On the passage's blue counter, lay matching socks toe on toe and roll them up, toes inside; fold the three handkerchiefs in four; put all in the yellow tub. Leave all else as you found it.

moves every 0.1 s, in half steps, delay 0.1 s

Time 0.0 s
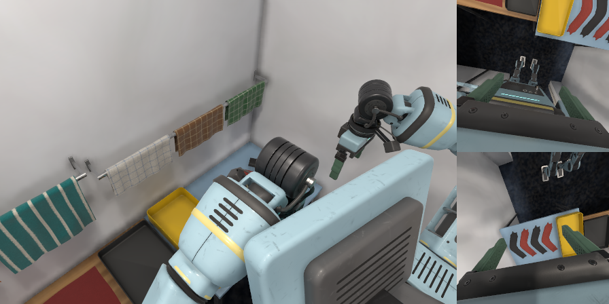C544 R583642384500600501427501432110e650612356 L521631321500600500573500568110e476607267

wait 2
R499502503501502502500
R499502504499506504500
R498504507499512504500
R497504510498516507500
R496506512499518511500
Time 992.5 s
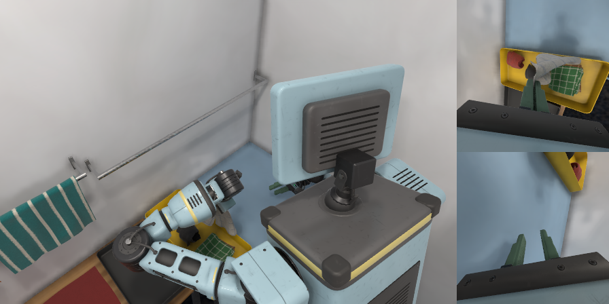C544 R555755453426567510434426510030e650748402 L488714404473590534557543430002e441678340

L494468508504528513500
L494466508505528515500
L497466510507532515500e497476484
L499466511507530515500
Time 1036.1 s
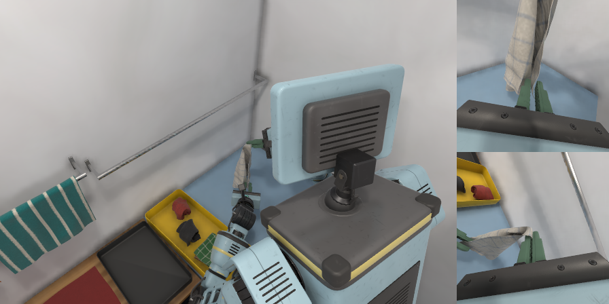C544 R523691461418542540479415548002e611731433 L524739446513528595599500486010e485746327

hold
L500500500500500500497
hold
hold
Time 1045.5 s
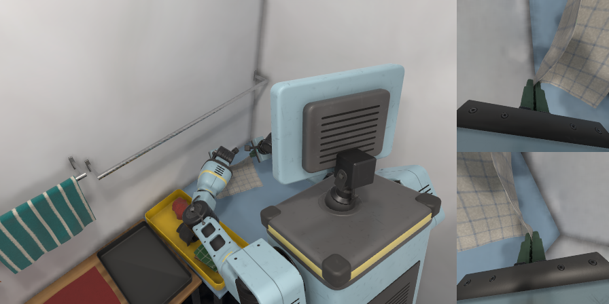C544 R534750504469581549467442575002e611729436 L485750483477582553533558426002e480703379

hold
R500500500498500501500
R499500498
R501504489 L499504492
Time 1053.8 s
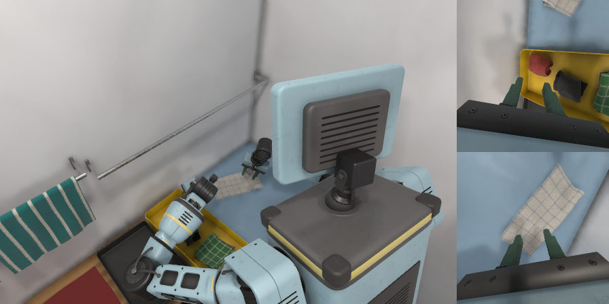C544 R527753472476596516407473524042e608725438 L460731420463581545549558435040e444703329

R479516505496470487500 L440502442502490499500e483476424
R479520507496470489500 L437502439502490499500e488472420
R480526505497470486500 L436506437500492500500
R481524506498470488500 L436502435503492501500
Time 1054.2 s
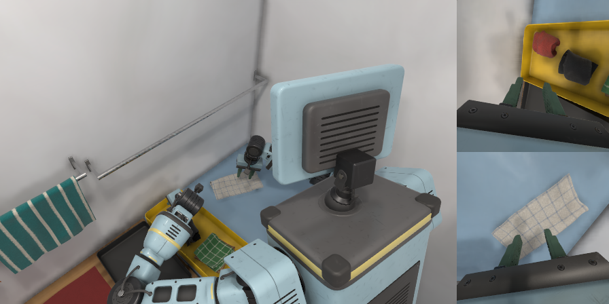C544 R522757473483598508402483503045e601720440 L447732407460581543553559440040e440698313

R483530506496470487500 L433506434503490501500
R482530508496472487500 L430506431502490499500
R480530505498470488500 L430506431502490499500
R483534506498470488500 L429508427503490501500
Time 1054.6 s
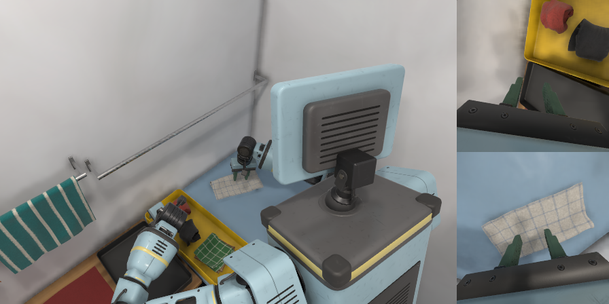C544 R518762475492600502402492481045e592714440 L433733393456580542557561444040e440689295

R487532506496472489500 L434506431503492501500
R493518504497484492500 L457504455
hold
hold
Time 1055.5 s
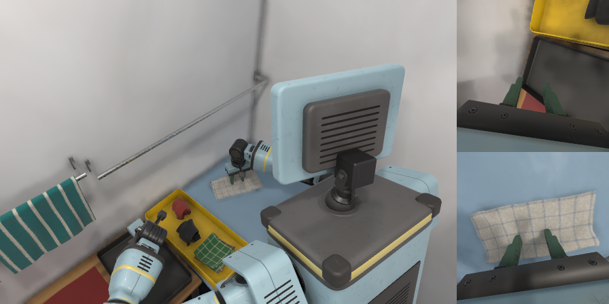C544 R515769476500600499407499463045e582708437 L420734379454579541559562448040e443679281

R500520500500508500500
R500516500500508500500
R500514500500506500500
R500512500
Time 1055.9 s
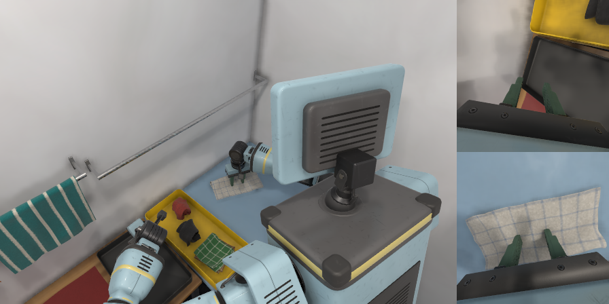C544 R515772476500600499405500468045e581708436 L420734379454579541559562448040e443679281

R500510500
R500508500
hold
hold
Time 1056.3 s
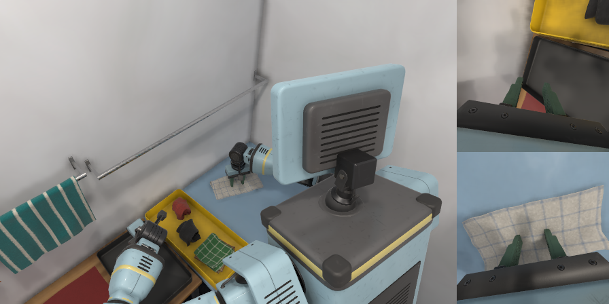C544 R515774476499600499405499469045e580708435 L420734379454579541559562448040e443679281

hold
hold
R502508499500500500496
hold
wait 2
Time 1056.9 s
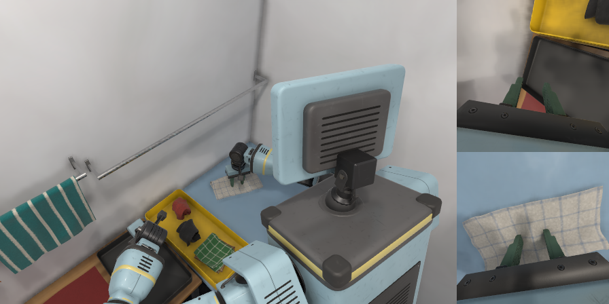C544 R515774476499600500405499469041e581709435 L420734379454579541559562448040e443679281

R502508499499500498496
hold
hold
R503508501
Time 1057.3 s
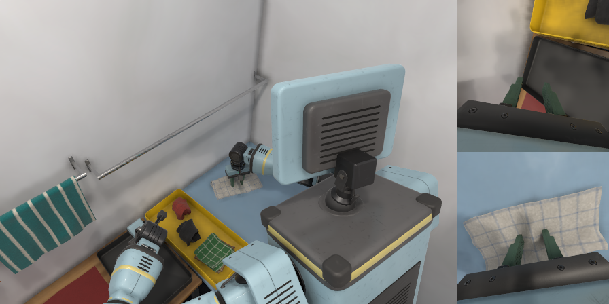C544 R515774476499600500405499469037e580709435 L420734379454579541559562448040e443679281

R503508501500500500495
hold
hold
hold
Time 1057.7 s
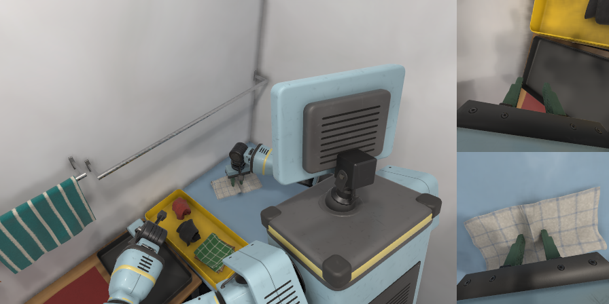C544 R515774476499600500405499469033e581709435 L420734379454579541559562448040e443679281

R502508499499502498496
hold
hold
hold
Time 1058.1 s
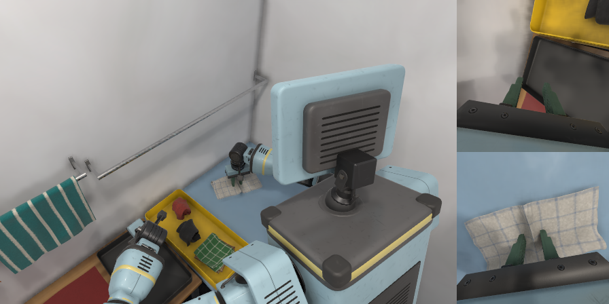C544 R515774476499600500405499470029e580709435 L420734379454579541559562448040e443679281

R502508499500500500496
hold
R504508501499500498500
hold
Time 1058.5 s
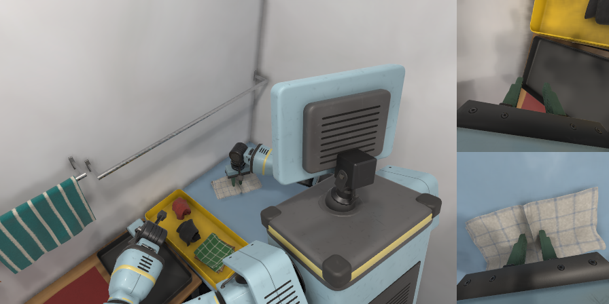C544 R515774476499600500405499470025e581709435 L420734379454579541559562448040e443679281

hold
hold
R502508499499500498495
hold
hold
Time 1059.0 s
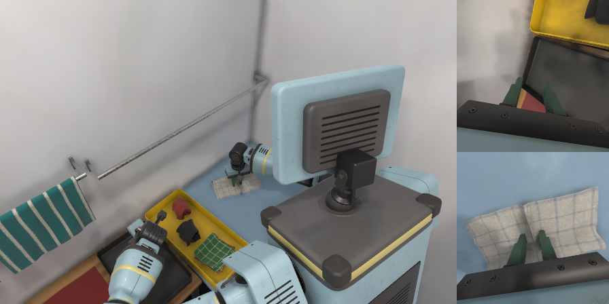C544 R515774476499600500405499470021e580709435 L420734379454579541559562448040e443679281

R504508501
R504508501500500500496
hold
hold
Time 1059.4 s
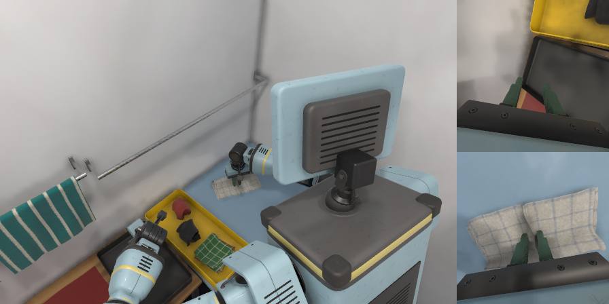C544 R515774476499600500405499469017e580709435 L420734379454579541559562448040e443679281

hold
R504508499499500498496
hold
R502508499
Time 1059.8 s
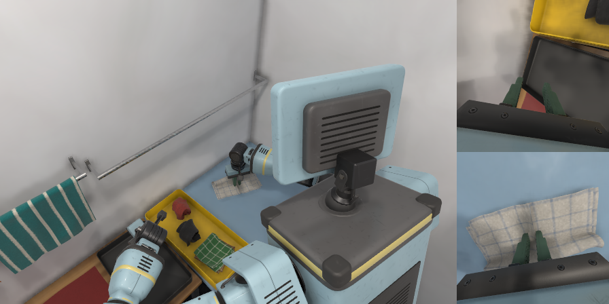C544 R515774476499600500405499469013e581709435 L420734379454579541559562448040e443679281

hold
R502506499499500498495
hold
hold
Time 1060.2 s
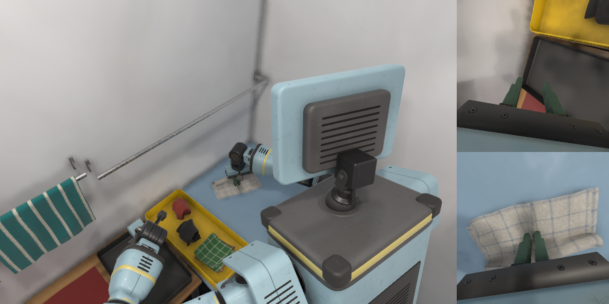C544 R515774476499600500405499469008e580709435 L420734379454579541559562448040e443679281

hold
R504506501500500500497
hold
R502506499500500500497
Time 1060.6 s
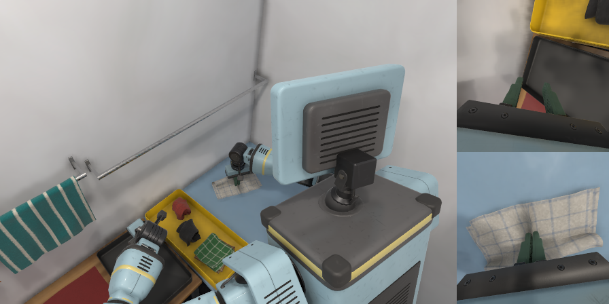C544 R515774476499600500405499469002e580709435 L420734379454579541559562448040e443679281

hold
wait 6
R503498501
R504488501
R502478499
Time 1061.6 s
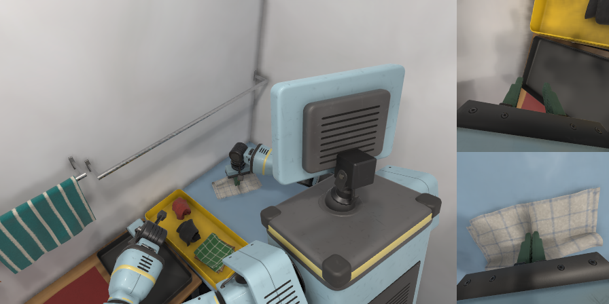C544 R515773476499600500405499469002e581709435 L420734379454579541559562448040e443679281

R500472500
R500468500
R500468500
R500480500
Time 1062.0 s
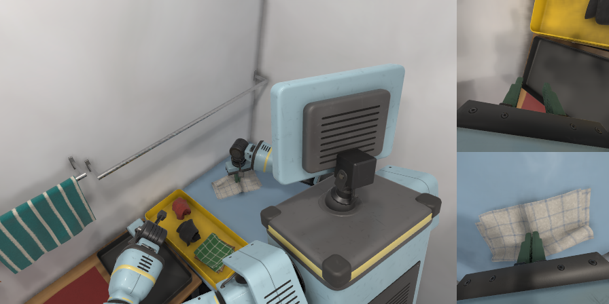C544 R516767476499600500405499469002e583709437 L420734379454579541559562448040e443679281

R500492500
hold
hold
R500512500
R500524500
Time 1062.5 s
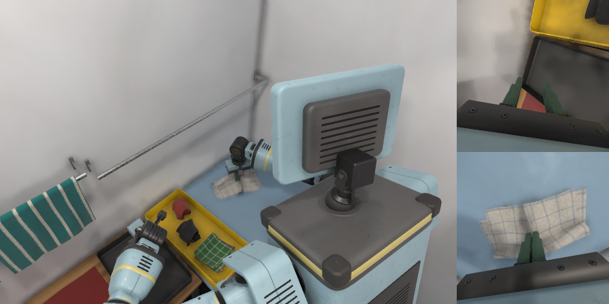C544 R516765476499600500405499469002e583708438 L420734379454579541559562448040e443679281

R499530498
R499526498
R500524500
R500522500
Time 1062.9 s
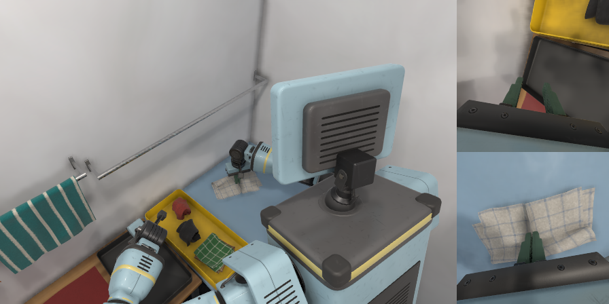C544 R516770476499600500405499469002e582709436 L420734379454579541559562448040e443679281

R500516500
R500510500500500500510
R500506500
hold
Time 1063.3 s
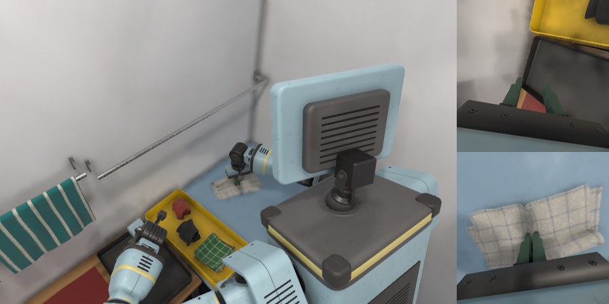C544 R516774476499600500405499469010e581709435 L420734379454579541559562448040e443679281

hold
R500504500499500498508
hold
R500504500500500500509
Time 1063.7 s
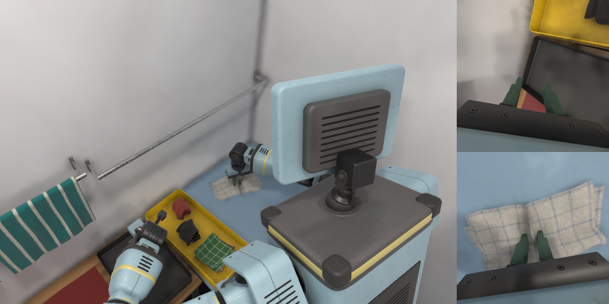C544 R515774476499600500405499469018e580709435 L420734379454579541559562448040e443679281

hold
R499504498500500500508
hold
R499504498500500500508
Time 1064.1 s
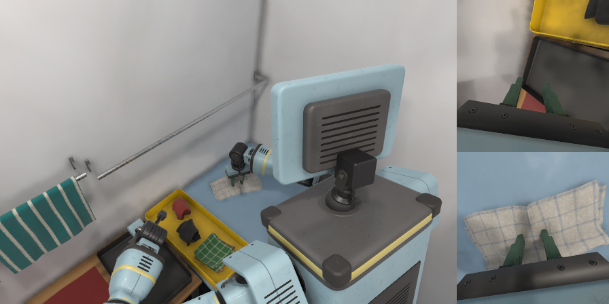C544 R516774476499600500405500470035e581709435 L420734379454579541559562448040e443679281

hold
R500504500500500500509
hold
R500504500499500498508
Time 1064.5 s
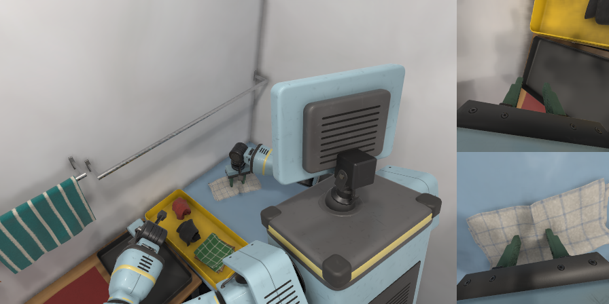C544 R515774476499600500405499470050e581709435 L420734379454579541559562448040e443679281

hold
R499504498500500500510
hold
R502504499499500498511
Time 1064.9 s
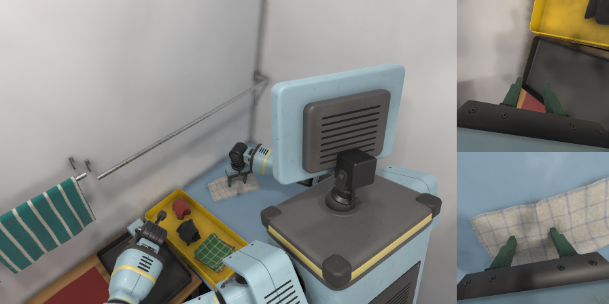C544 R515774476499600500405499470069e581709435 L420734379454579541559562448040e443679281

hold
R499504498500500500510
hold
R499504498499500498510
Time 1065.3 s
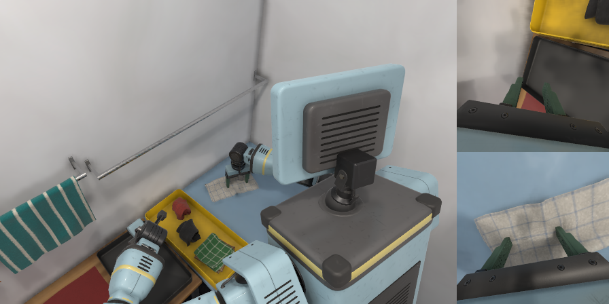C544 R515774476499600500405499470090e581709435 L420734379454579541559562448040e443679281

hold
R499504498
hold
R502504499
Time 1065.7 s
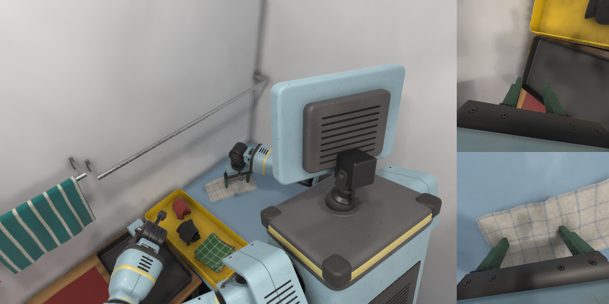C544 R515774476499600500405499470099e580709435 L420734379454579541559562448040e443679281

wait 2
R502498499
R499492498
R485488494
R473490490500498500500
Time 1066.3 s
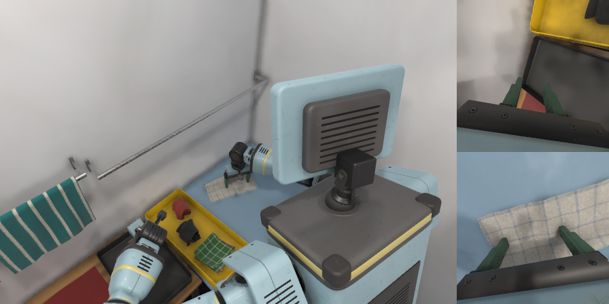C544 R515773476500600500405500470100e581709435 L420734379454579541559562448040e443679281

R466496488
R469504489500500500500
R478506493
R492510496
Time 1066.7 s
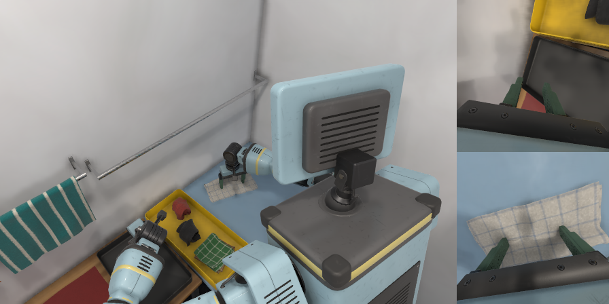C544 R509772473500600499405500469100e572703431 L420734379454579541559562448040e443679281

R500512500
R503512501
hold
hold
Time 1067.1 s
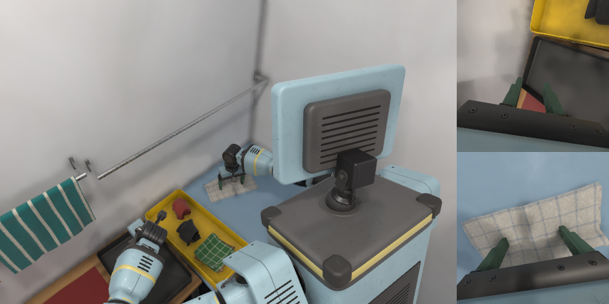C544 R508774473499600499405499469100e569700429 L420734379454579541559562448040e443679281

R503508501499500498493
hold
hold
hold
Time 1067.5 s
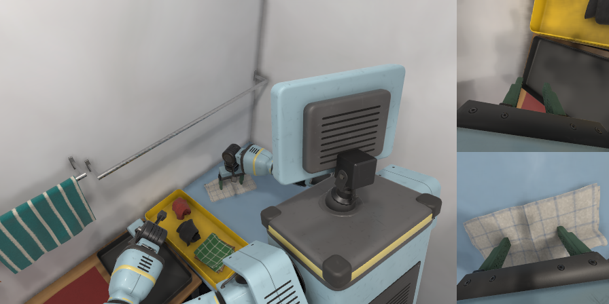C544 R508774473499600499405499468093e568699429 L420734379454579541559562448040e443679281

R504508501502502499493
hold
hold
R504508499499500498500
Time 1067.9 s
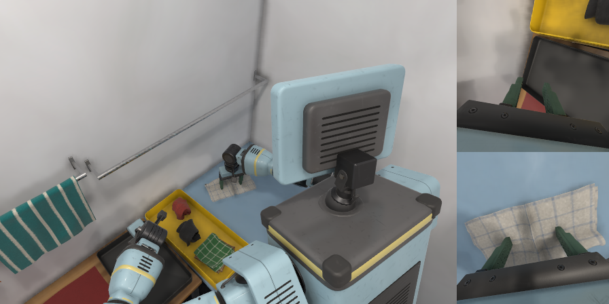C544 R508774473499600500405499469086e570701430 L420734379454579541559562448040e443679281

R504508499499500498494
hold
hold
hold
R504508499499500498494
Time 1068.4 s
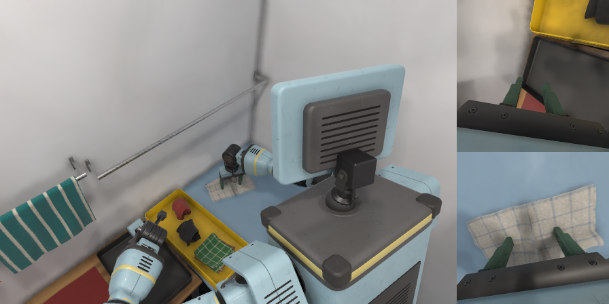C544 R508774473499600500405499469080e569701429 L420734379454579541559562448040e443679281

hold
hold
hold
R504508501499500498493
hold
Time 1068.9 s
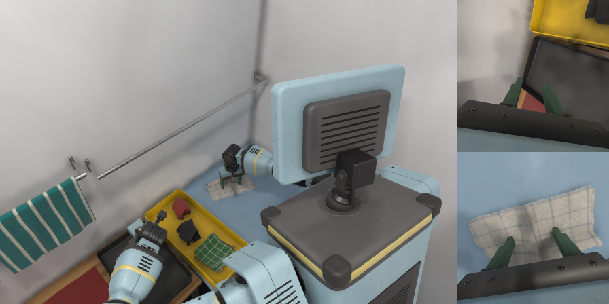C544 R508774473499600500405499469075e569700429 L420734379454579541559562448040e443679281

hold
hold
R506508498499502498494
hold
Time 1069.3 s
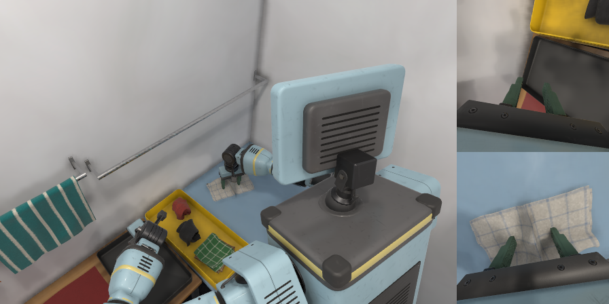C544 R508774473499600500405499469068e568699429 L420734379454579541559562448040e443679281

hold
hold
R504508501499500498494
hold
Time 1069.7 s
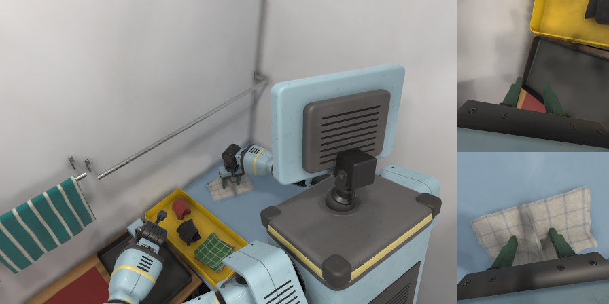C544 R508774473499600500405499469062e568700429 L420734379454579541559562448040e443679281

hold
hold
R506508498499500498493
hold
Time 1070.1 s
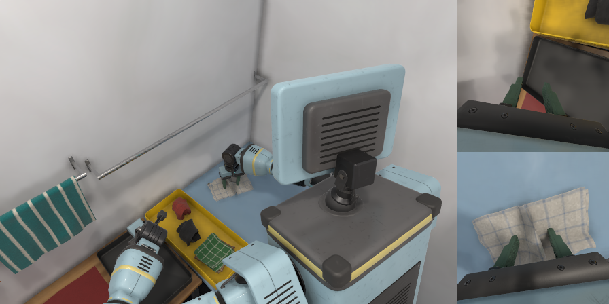C544 R508774473499600500405499469057e567698428 L420734379454579541559562448040e443679281

hold
hold
R506508498500500500494
hold
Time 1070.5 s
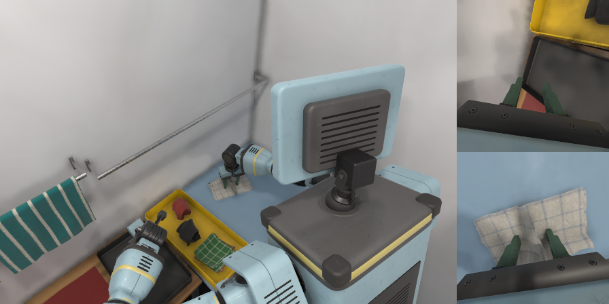C544 R508774473499600500405499469050e568699429 L420734379454579541559562448040e443679281

hold
R504508501
R504508501499500498495
hold
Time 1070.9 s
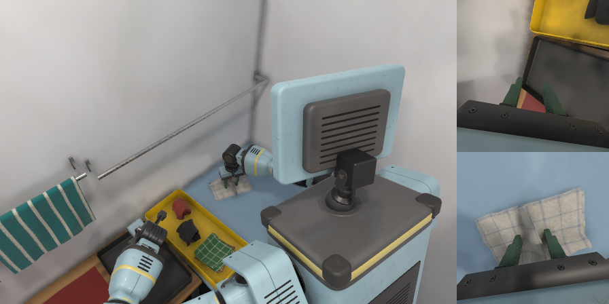C544 R508774473499600500405499469044e569701430 L420734379454579541559562448040e443679281

R504508499
hold
hold
hold
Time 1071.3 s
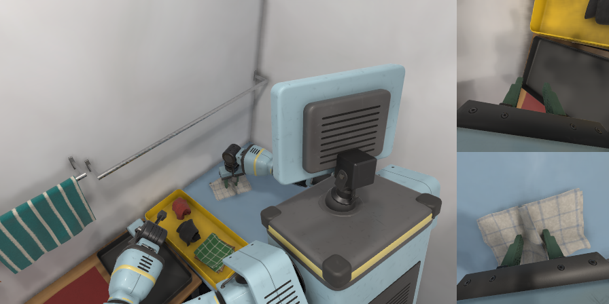C544 R508774473499600500405499469039e569701429 L420734379454579541559562448040e443679281

R504508499499502498494
hold
hold
hold
R504508499499500498495
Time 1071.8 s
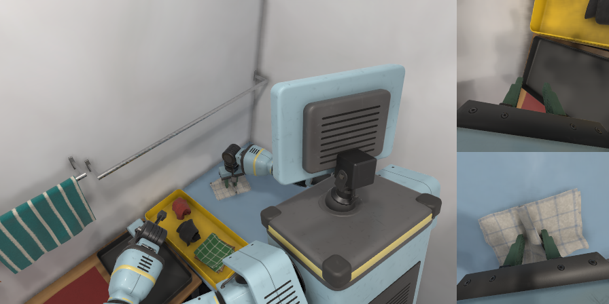C544 R508774473499600500405499469033e568700429 L420734379454579541559562448040e443679281

hold
hold
hold
R504508501500500500495
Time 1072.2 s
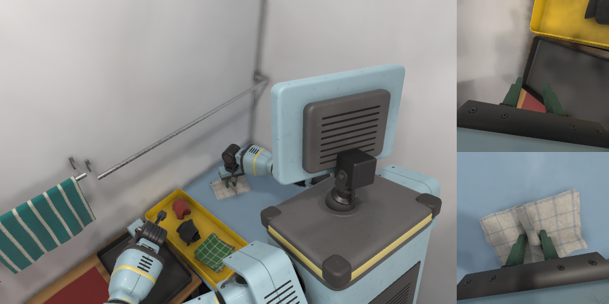C544 R508774473499600500405499469029e568699429 L420734379454579541559562448040e443679281

hold
R506508500
hold
R504508499499500498494
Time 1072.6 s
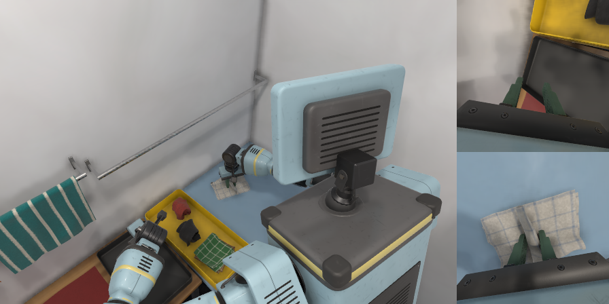C544 R508774473499600500405499469024e569701429 L420734379454579541559562448040e443679281

hold
R504508499
hold
R504508499499500498495
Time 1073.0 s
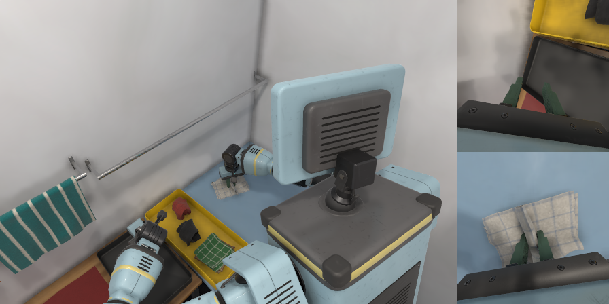C544 R508774473499600500405499469018e569700429 L420734379454579541559562448040e443679281

hold
hold
hold
R504508499498502501496
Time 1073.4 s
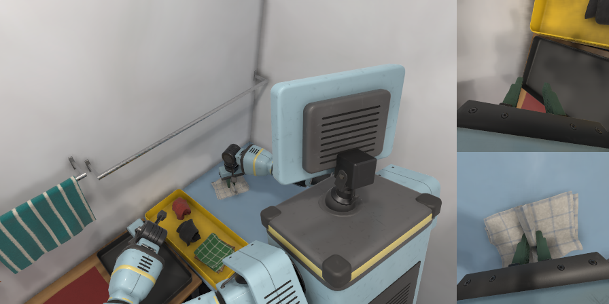C544 R508774473500600500405500469014e568700429 L420734379454579541559562448040e443679281

hold
hold
R504508499499500498500
R504508499499500498496
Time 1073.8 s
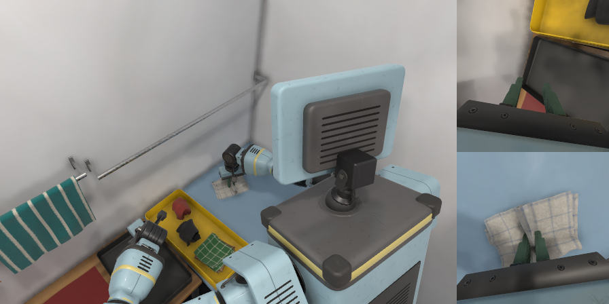C544 R508774473499600500405499469010e569700429 L420734379454579541559562448040e443679281

hold
R502508499500500500497
hold
hold
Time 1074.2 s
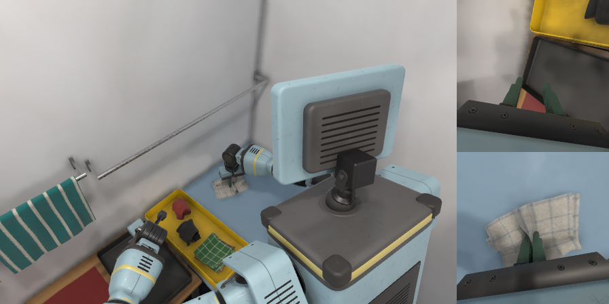C544 R508774473499600500405499469002e568700429 L420734379454579541559562448040e443679281

hold
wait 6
R502498499
R502488499
R502476499
